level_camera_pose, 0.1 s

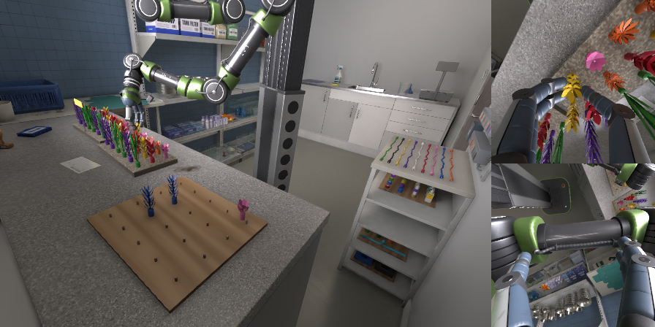R -244 -226 1255, 0 100 0, -91 0 -42, 126, tips 0 -75 146, 12 74 147, -12 74 147. L -443 314 936, -1 100 4, -6 4 -100, 19, tips 0 19 146, 12 -17 147, -12 -17 147. Base. Camera 1324, 3 45 89, 100 -6 0
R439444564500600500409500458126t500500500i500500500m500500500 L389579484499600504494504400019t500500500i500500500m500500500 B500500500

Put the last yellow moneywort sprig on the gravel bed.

L389579484499600504494504400004t500494497i500505498m500506498
